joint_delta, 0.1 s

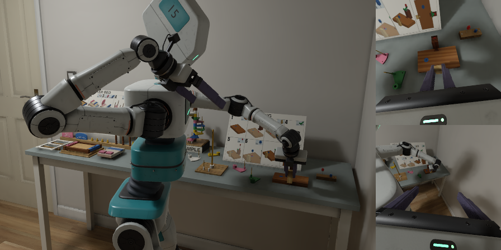R joints 81 137 -16 141 -14 68 -14, 217 -214 1269, 61 52 -60, 66 -75 3, 128. L joints 83 16 -106 62 -118 90 124, 605 256 857, 17 55 -82, 95 -30 0, 21. Torso joints 384. Base. Camera 244 -1213 1435, -8 97 -24, 100 8 1

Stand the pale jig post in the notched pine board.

L496500499497498496500480 B500500500
